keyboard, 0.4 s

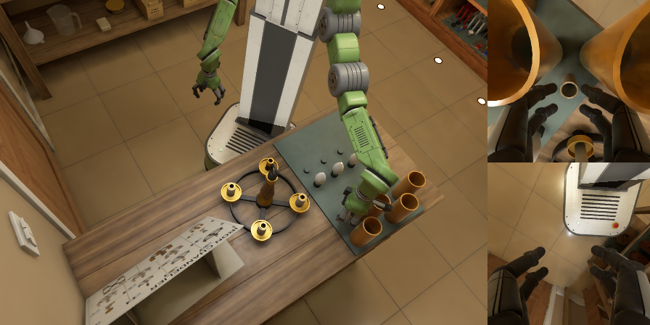R -43 1327 1039, -1 100 0, 92 0 -39, 70, tips 18 -43 147, 18 43 147, -18 43 147, -18 -43 147. L 421 1108 439, 0 100 1, -43 1 -90, 35, tips 18 25 147, 18 -25 147, -18 -25 146, -18 26 146. Base. Camera 2029, 7 88 48, 100 -8 0

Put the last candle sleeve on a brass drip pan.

L> f5 s1 x25 thumb 0 -7 0 index 0 6 0 middle 0 7 0 ring 0 -8 0
